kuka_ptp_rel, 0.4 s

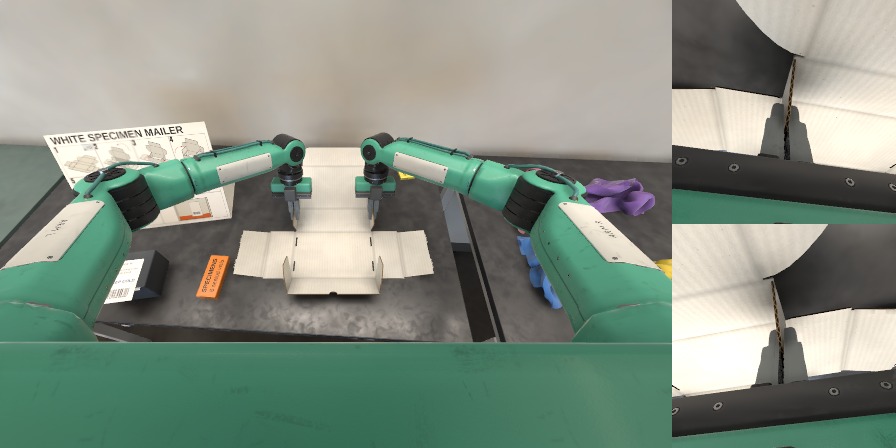R joints 68 21 -87 69 87 -92 49, 605 -111 860, -34 -1 -94, 0 -100 1, 2. L joints 69 23 -89 71 88 -90 48, 605 128 857, -32 0 -95, 0 -100 0, 2. Torso joints 718. Base. Head 0 55. Camera 128 1 1498, 57 0 -82, 0 -100 0

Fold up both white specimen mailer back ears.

R: PTP_REL {A1 -0.06, A2 8.48, A3 -3.96, A4 23.03, A5 -20.09, A6 11.46, A7 17.19}
R: GRIP(0.1)
L: PTP_REL {A1 0.12, A2 8.71, A3 -3.70, A4 22.84, A5 -20.52, A6 12.23, A7 17.36}
L: GRIP(0.2)
SET_torso({t1 -1.4})
